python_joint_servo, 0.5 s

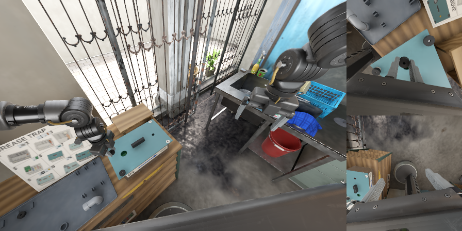R joints 144 54 -125 139 -75 27 -156, 358 -350 431, 0 0 -100, -58 -81 0, 110. L joints 91 39 -112 117 -71 -9 62, 443 261 192, 1 0 -100, 97 -25 1, 26. Torso joints 897. Base. Camera 128 -12 771, 66 -10 -74, -15 -99 0
right.servo_j([2.511, 0.949, -2.184, 2.428, -1.315, 0.479, -2.714])
right.gripper.move(0.110)
left.servo_j([1.591, 0.672, -1.949, 2.045, -1.233, -0.157, 1.089])
left.gripper.move(0.026)
torso.move(0.897)
base.move(0.000, 0.000, 0.000)

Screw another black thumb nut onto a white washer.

right.servo_j([2.503, 0.951, -2.181, 2.430, -1.314, 0.472, -2.712])
left.servo_j([1.637, 0.337, -1.926, 1.923, -1.232, -0.057, 1.787])
left.gripper.move(0.001)
torso.move(0.899)
